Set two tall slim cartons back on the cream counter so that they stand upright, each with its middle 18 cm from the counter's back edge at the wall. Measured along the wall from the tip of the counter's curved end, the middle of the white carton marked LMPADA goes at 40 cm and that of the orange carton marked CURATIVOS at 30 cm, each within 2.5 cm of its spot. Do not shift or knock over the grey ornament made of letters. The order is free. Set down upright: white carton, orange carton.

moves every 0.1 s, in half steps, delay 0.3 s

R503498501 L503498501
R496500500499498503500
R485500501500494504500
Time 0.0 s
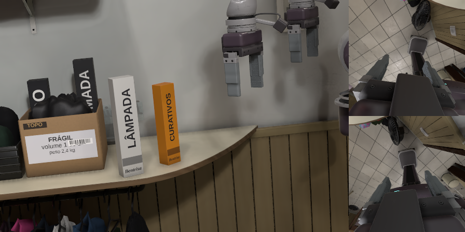C512 R579550633501600500559500581094e639459635 L532556573499600501558500581094e588459560

R469500501500486509500
R453500501500478516496
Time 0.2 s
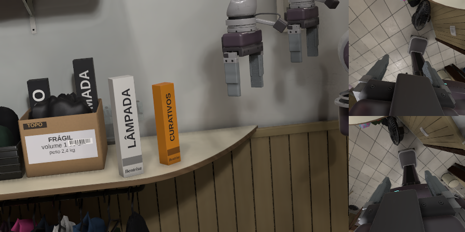C512 R579550633500600500558500581094e639459635 L532556573499600501558500581094e588459560

R439502501498474522500 L500500500
R433502502499470523500
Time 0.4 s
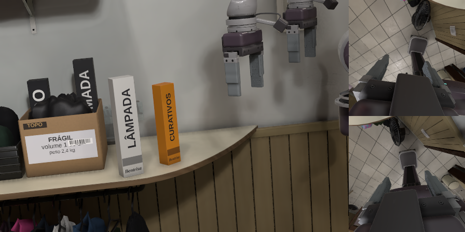C512 R576550633498600500555502584094e637459635 L532556573499600501558500581094e588459560

R429500504499470523500
R428500502499470523496
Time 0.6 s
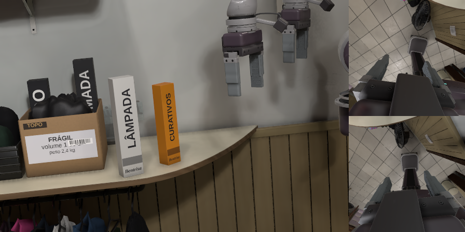C512 R570551633491600498547506588090e635460635 L532556573499600501558500581094e588459560

R430500501500468525500 L503498501
R430500501498468526500
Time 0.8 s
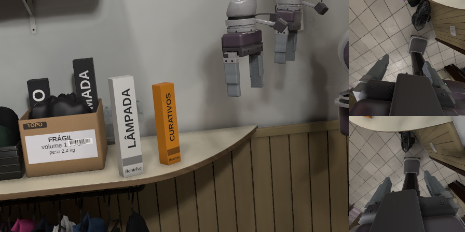C512 R562551633483598497536509593090e632460635 L532556573499600501558500581094e587459560

R430500501498470526500
R432500500499470523496
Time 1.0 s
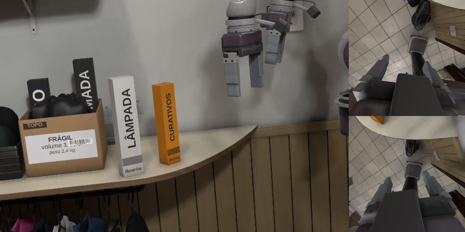C512 R555551633476597494524512596086e629461636 L532556573499600501558500581094e588459560

R432498500499470523500
R432498500500470525500
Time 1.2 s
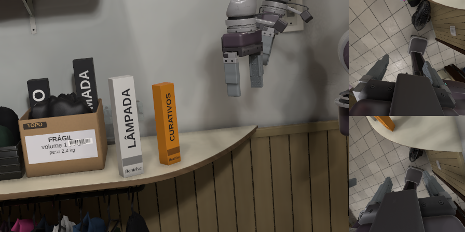C512 R547551633468594490512515598086e625462636 L532556573499600501558500581094e588459560

R431500499498470526500
R432500500498468526496
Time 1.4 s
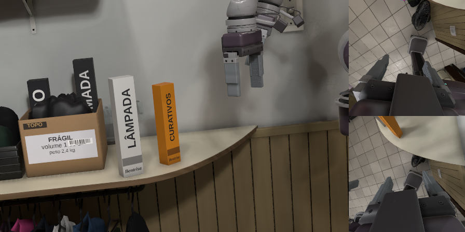C512 R540551633463592486500515599082e621464637 L532556573499600501558500581094e588459560

R432498500499468523500
R432496500499470523500
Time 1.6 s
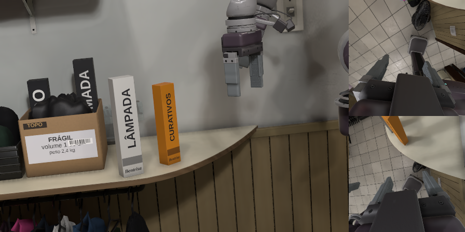C512 R533551633456588481488515598082e617466638 L532556573499600501558500581094e588459560

R433498498497470524500
R433498498498470526500
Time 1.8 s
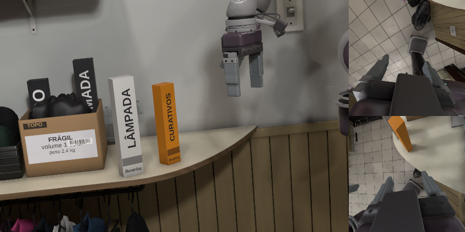C512 R525552633452584475476514596078e612468640 L532556573499600501558500581094e588459560

R436498498498470526500
R436496498498468526497
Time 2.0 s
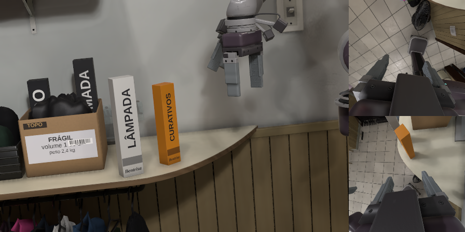C512 R518552633449580469464513593078e607471642 L531556573499600501558500581094e588459560

R438498499497470524500
R442498497499472523500
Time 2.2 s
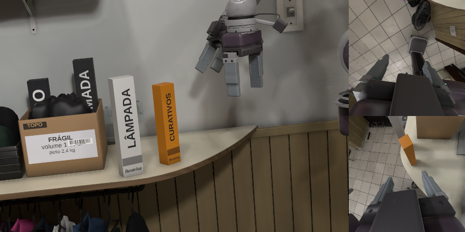C512 R511552633446575463454510588078e602475644 L531556573499600501558500581094e588459560

R453496498499478519500
R468496499499484514500
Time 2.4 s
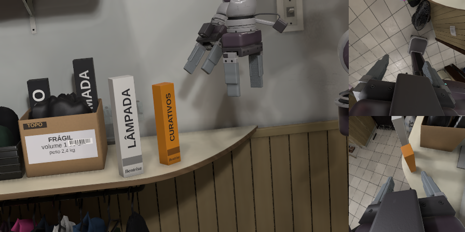C512 R504552633444571456443506582075e597480646 L531556573499600501558500581094e588459560

R484496500499490510500
hold
